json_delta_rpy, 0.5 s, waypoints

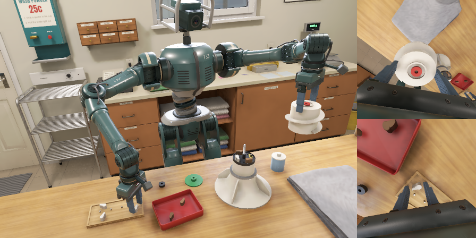R 491 -401 874, -1 -1 -100, 72 -69 0, 36. L 561 246 1169, 0 1 -100, 37 -93 -1, 93. Base. Camera 1155 -410 1508, -87 26 -43, 32 95 -7

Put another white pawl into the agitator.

{"right": {"position": {"x": -0.4, "y": -0.8, "z": -4.0}, "rotation": {"roll": 0.1, "pitch": 0.0, "yaw": -0.5}, "grip": 0.30}, "left": {"position": {"x": 0.1, "y": -0.1, "z": 1.4}, "grip": 0.77}, "base": {"forward": -0.1, "left": 0.0, "turn_left": 0.0}}
